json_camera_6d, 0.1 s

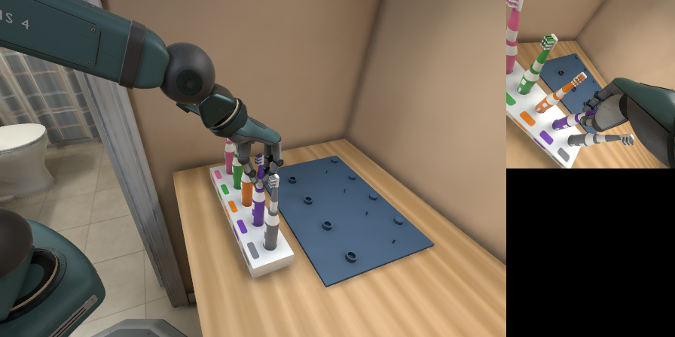R 12 15 494, 3 85 52, 88 -27 38, 4, tips 15 37 124, 21 57 126, 5 54 126. Base. Camera 485, 2 -79 -61
{"arm": {"position": [0.012, 0.015, 0.494], "rotation": [-0.468, -0.449, 0.762, 0.883, -0.270, 0.383], "gripper": 0.004, "thumb": [0.015, 0.037, 0.124], "index": [0.021, 0.057, 0.126], "middle": [0.005, 0.054, 0.126]}, "base": [0.000, 0.000, 0.000]}

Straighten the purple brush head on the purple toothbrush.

{"arm": {"position": [0.011, 0.014, 0.497], "rotation": [-0.475, -0.446, 0.758, 0.879, -0.275, 0.389], "gripper": 0.000, "thumb": [0.017, 0.052, 0.119], "index": [0.020, 0.047, 0.122], "middle": [0.005, 0.049, 0.123]}, "base": [0.000, 0.000, 0.000]}
